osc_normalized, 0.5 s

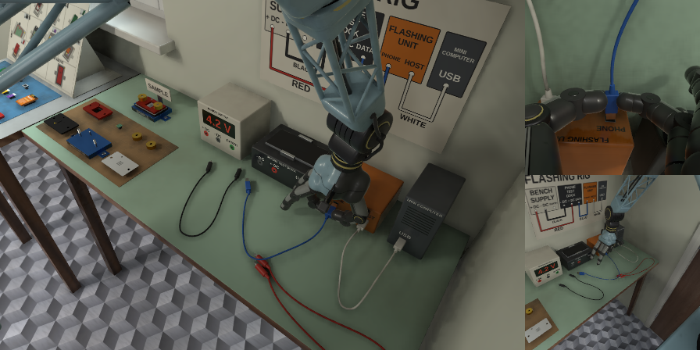R 749 -185 33, 6 9 -99, -24 97 7, 9, tips 0 -18 157, 30 94 176, 0 15 159, -30 95 176. Camera 248 -457 676, 52 50 -69, 71 -70 3

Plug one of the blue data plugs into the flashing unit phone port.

[0.033, 0.016, -0.009, 0.045, 0.004, 0.000, 1.00, 0.000, 0.000, 0.000, 0.000, 0.000, 0.000, 0.000, 0.000, 0.000, 0.000, 0.000, 0.000]
